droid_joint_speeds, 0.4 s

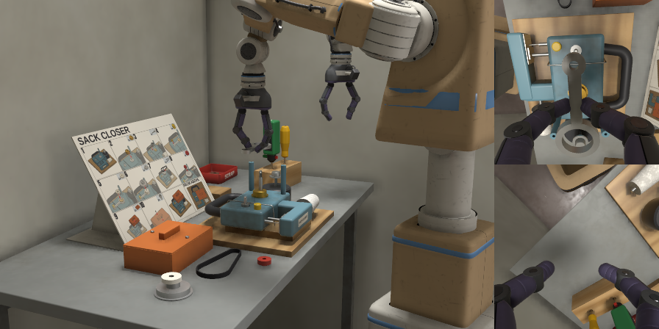R joints 117 20 -122 92 -67 24 99, 430 -217 248, 0 0 -100, 48 88 0, 47, tips 0 -32 146, 0 32 147. L joints 107 9 -117 78 -69 21 -5, 446 152 210, 0 0 -100, 96 27 0, 6, tips 0 11 145, 0 -12 146. Torso joints 600. Base. Camera -506 1295 512, 63 -74 -23, -76 -65 0

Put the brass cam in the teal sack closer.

[0.00, 0.00, 0.00, 0.01, 0.00, 0.00, 0.00, 0.62, 0.000, 0.000, 0.000, 0.000, 0.000, 0.000, -0.33, -0.04, -0.10, -0.14, 0.19, -0.23, -0.02, 1.00, 0.000, 0.000, 0.000, 0.000, 0.000, 0.000, 0.000, 0.000, 0.000, 0.000]
